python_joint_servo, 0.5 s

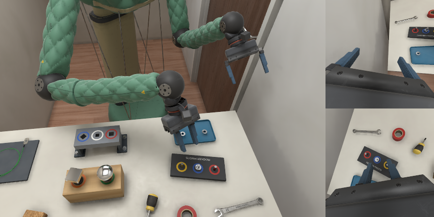R joints 18 42 -17 110 25 -83 -140, 787 -425 146, 55 -13 -83, -25 -97 -1, 40. L joints 18 -5 -24 111 1 -77 151, 793 -71 219, 73 -31 -61, -63 -65 -42, 110. Torso joints 809. Camera 968 -752 751, -44 48 -76, 74 67 0
right.servo_j([0.311, 0.725, -0.304, 1.924, 0.441, -1.452, -2.448])
right.gripper.move(0.040)
left.servo_j([0.317, -0.089, -0.419, 1.944, 0.016, -1.349, 2.631])
left.gripper.move(0.110)
torso.move(0.809)

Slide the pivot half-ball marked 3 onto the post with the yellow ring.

right.servo_j([0.362, 0.653, -0.377, 1.755, 0.423, -1.398, -2.488])
left.servo_j([0.316, -0.089, -0.420, 1.946, 0.015, -1.350, 2.631])
